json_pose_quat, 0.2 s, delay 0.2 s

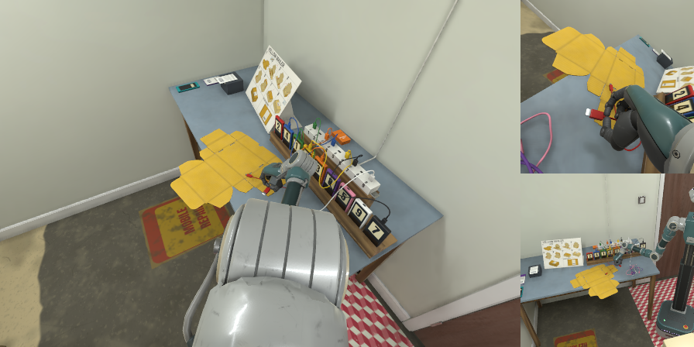R 126 -641 863, 6 7 -100, 77 -64 0, 0, tips 17 37 106, 21 51 108, 7 44 68, -10 41 61, -21 40 55. Base. Head -80 49. Camera 64 -83 1591, 12 -65 -76, -98 -18 0
{"arm": {"position": [0.126, -0.641, 0.863], "rotation": [0.018, -0.904, -0.425, -0.040], "gripper": 0.000, "thumb": [0.017, 0.037, 0.106], "index": [0.021, 0.051, 0.108], "middle": [0.007, 0.044, 0.068], "ring": [-0.010, 0.041, 0.061], "little": [-0.021, 0.040, 0.055]}, "base": [0.000, 0.000, 0.000], "head": [-1.393, 0.852]}

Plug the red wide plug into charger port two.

{"arm": {"position": [0.108, -0.666, 0.954], "rotation": [-0.015, -0.905, -0.425, 0.030], "thumb": [0.018, 0.041, 0.104], "index": [0.020, 0.047, 0.105], "middle": [0.007, 0.044, 0.067], "ring": [-0.010, 0.042, 0.060], "little": [-0.021, 0.041, 0.054]}}
